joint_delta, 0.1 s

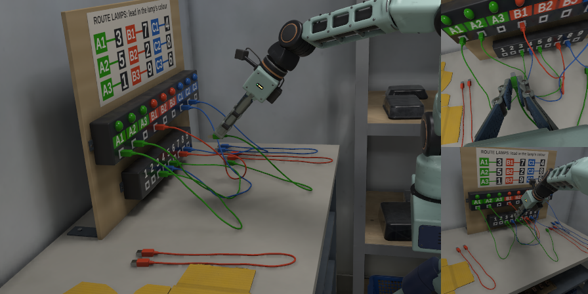R joints 82 -36 72 120 65 43 -48, 544 103 211, 66 7 -75, 12 -99 1, 14. Torso joints 255. Base. Camera 145 1249 570, 32 -89 -32, -95 -31 -7

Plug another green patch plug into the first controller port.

R542476591483543459525486 B500500500
